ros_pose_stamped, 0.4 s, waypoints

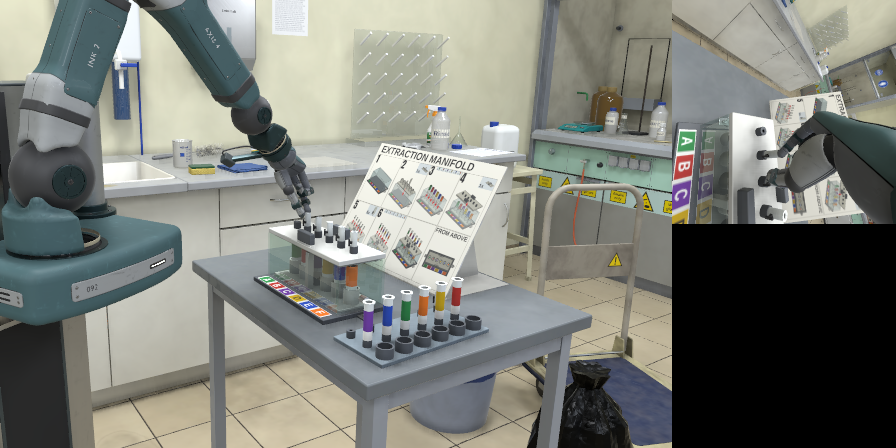R 208 481 170, 37 7 -93, -18 98 1, 12, tips 15 28 125, 15 65 126, 6 44 74. Base. Camera 827 -632 464, -43 87 -25, 89 45 3
pose: {position: {x: 0.2077, y: 0.4814, z: 0.1705}, orientation: {x: -0.087, y: 0.977, z: 0.020, w: 0.192}}
gripper: {position: 0.0115}
thumb: {thumb_x: 0.0149, thumb_y: 0.0281, thumb_z: 0.1246}
index: {index_x: 0.0153, index_y: 0.0653, index_z: 0.1256}
middle: {middle_x: 0.0064, middle_y: 0.0440, middle_z: 0.0737}
base: {forward: 0.0000, left: 0.0000, turn_left: 0.000}

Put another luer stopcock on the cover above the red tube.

pose: {position: {x: 0.2090, y: 0.4923, z: 0.1763}, orientation: {x: -0.088, y: 0.977, z: 0.019, w: 0.191}}
gripper: {position: 0.0118}
thumb: {thumb_x: 0.0152, thumb_y: 0.0279, thumb_z: 0.1246}
index: {index_x: 0.0154, index_y: 0.0660, index_z: 0.1259}
middle: {middle_x: 0.0063, middle_y: 0.0441, middle_z: 0.0730}
